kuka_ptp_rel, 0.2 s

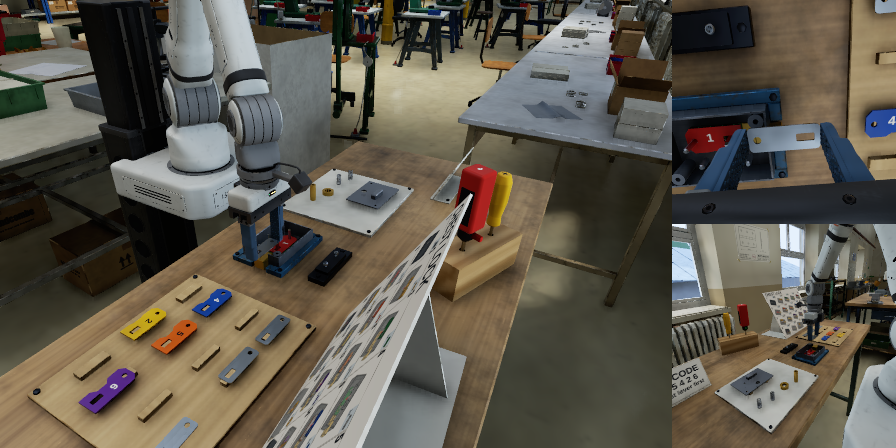R joints 32 23 122 0 35 -31, 433 -229 62, 1 0 -100, -1 -100 0, 62. Torso joints 508. Base. Camera 843 -729 490, -40 75 -52, 87 48 2

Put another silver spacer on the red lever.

PTP_REL {A1 -4.94, A2 -2.92, A3 5.61, A4 -0.01, A5 -2.71, A6 4.94}
GRIP(54.3)
